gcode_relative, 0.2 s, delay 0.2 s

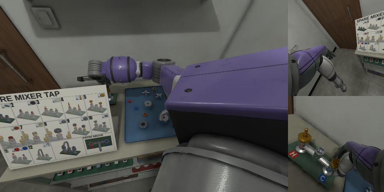R 582 -366 88, 1 0 -100, 68 -74 0, 34, tips 11 22 124, 25 69 125, 7 74 125, -10 42 57. L 402 291 319, 0 0 -100, -100 0 0, 96, tips 15 12 123, 21 -106 124, 4 -106 125, -13 -107 122. Base. Head -60 43. Camera 124 -72 484, 37 -64 -68, -86 -51 0

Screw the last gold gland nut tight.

T1 G91 G1 X0.0 Y0.0 Z0.0 A0.0 B0.0 C0.0 S51.1
T1 M100 (thumb) 2.0 -8.8 0.0
T1 M100 (index) -0.4 11.2 0.2
T1 M100 (middle) -0.3 5.8 0.0
T1 M100 (ring) 0.0 -1.0 4.9
